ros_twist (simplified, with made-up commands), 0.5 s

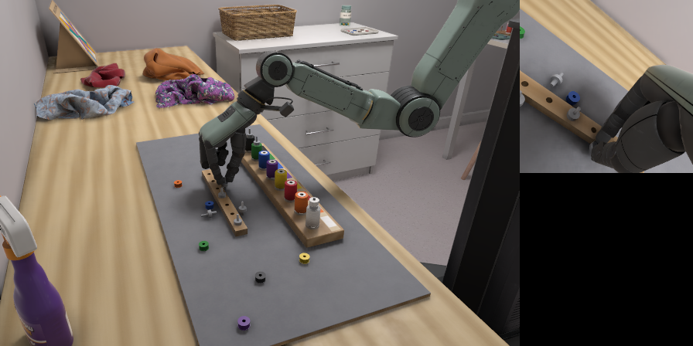R 691 -74 43, 2 0 -100, 100 6 2, 0, tips 19 46 149, 22 66 151, 8 52 89, -13 48 80. Camera 867 746 512, -26 -83 -48, -95 30 0

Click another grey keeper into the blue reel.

twist: {linear: {x: -0.001, y: -0.001, z: 0.019}, angular: {x: 0.00, y: 0.00, z: 0.00}}
gripper: {position: 0.000}
thumb: {thumb_x: 0.002, thumb_y: 0.014, thumb_z: -0.007}
index: {index_x: 0.003, index_y: -0.015, index_z: -0.006}
middle: {middle_x: 0.000, middle_y: 0.000, middle_z: -0.013}
ring: {ring_x: 0.000, ring_y: 0.001, ring_z: -0.012}
